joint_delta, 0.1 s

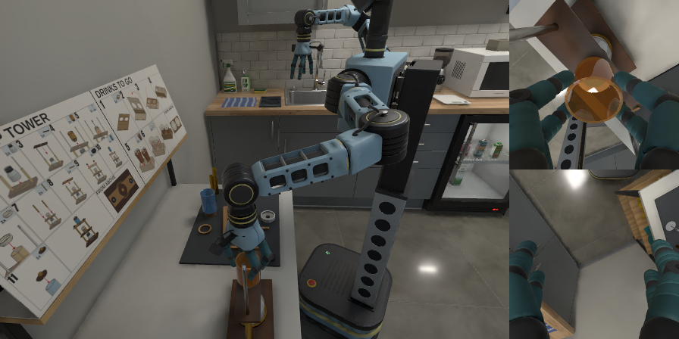R joints 149 43 -121 113 -48 89 147, 378 -160 478, 0 0 -100, 0 100 0, 112, tips 19 -66 131, 19 66 131, -19 66 131, -19 -66 131. L joints 93 129 -103 87 -91 80 -50, 119 685 219, -1 -1 -100, 99 -14 -1, 38, tips 18 27 130, 19 -27 131, -19 -28 131, -19 28 131. Torso joints 782. Base. Camera -142 1022 719, 49 -71 -50, -84 -55 -3

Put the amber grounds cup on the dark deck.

L502498489498499490500485t500493499i500511497m500513497r500488497 B500500500
